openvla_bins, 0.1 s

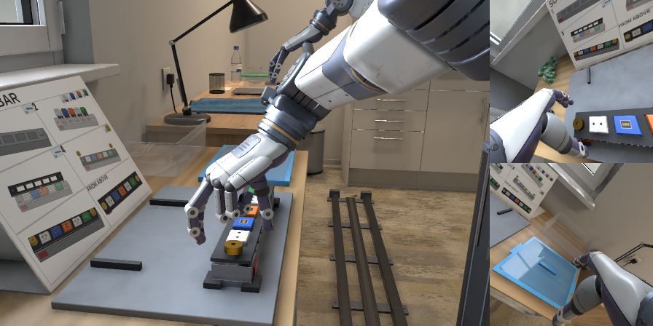R 133 -223 1213, 0 96 28, -99 -4 13, 96, tips 15 -12 123, 21 106 124, 4 106 125, -13 107 122, -28 104 102. L -16 91 648, 0 96 28, 95 -9 31, 85, tips 15 5 125, 23 -94 125, 6 -97 125, -10 -41 66, -21 -39 60. Base. Camera 368, 0 -96 -28

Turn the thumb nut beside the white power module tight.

128 128 128 128 128 128 255 128 128 128 128 128 128 128 128 128 128 128 128 128 128 128 128 129 128 128 128 128 175 128 124 128 128 132 128 128 132 128 128 128 128 128 128 128 128 128 128
